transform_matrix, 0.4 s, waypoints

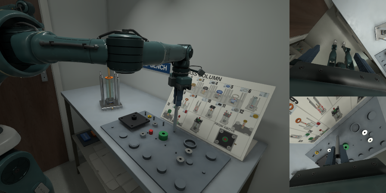R 316 -671 160, 0 -1 -100, -87 -49 1, 14. L 393 137 338, 0 0 -100, 0 -100 0, 110. Base. Camera -298 -676 412, 91 22 -36, 25 -97 3
right matrix: 0.487 -0.873 -0.002 0.316 -0.873 -0.487 -0.007 -0.671 0.005 0.005 -1.000 0.160; gripper: 0.014
left matrix: 1.000 0.001 0.000 0.393 0.001 -1.000 0.000 0.137 0.000 0.000 -1.000 0.338; gripper: 0.110
base: 0.000 0.000 0.000

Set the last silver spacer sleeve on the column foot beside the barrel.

right matrix: 0.495 -0.869 0.004 0.325 -0.869 -0.495 0.003 -0.642 -0.001 -0.005 -1.000 0.222; gripper: 0.000
